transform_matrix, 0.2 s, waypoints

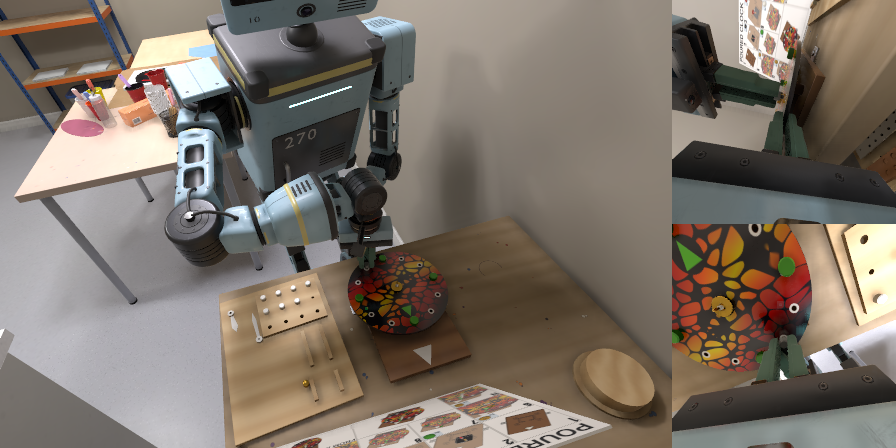R 437 -74 61, 0 0 -100, -50 -87 0, 12. L 413 -47 34, 100 -8 0, 0 -1 -100, 6. Base. Camera 873 -361 685, -65 33 -69, 51 85 -8
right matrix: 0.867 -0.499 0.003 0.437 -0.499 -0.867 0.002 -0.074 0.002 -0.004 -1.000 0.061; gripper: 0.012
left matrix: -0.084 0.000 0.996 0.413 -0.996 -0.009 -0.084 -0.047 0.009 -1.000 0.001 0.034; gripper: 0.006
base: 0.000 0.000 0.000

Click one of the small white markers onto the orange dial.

right matrix: 0.867 -0.499 0.003 0.438 -0.499 -0.867 0.002 -0.074 0.001 -0.004 -1.000 0.059; gripper: 0.000
left matrix: -0.083 -0.005 0.997 0.413 -0.996 -0.014 -0.083 -0.047 0.014 -1.000 -0.004 0.033; gripper: 0.000
